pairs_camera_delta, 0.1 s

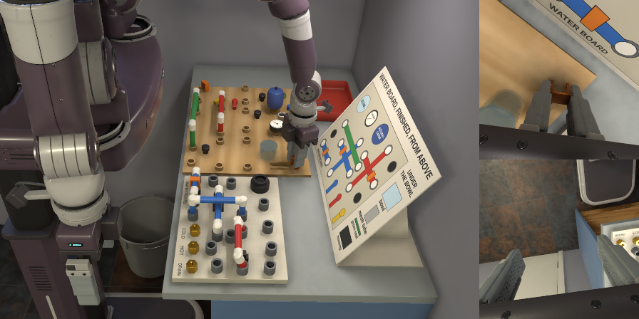R -213 161 710, -4 77 63, -2 -63 77, 94. L 148 -2 1260, -5 77 64, 45 59 -68, 24. Base. Camera 828, 4 -77 -63

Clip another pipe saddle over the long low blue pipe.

R: position x=+0 y=+0 z=+0 rotation rx=+0.0 ry=+0.0 rz=-0.1 | L: position x=+0 y=-12 z=-11 rotation rx=+0.0 ry=+0.0 rz=-0.3 grip=-24 | base forward=+0 left=+0 turn_left=+0.0
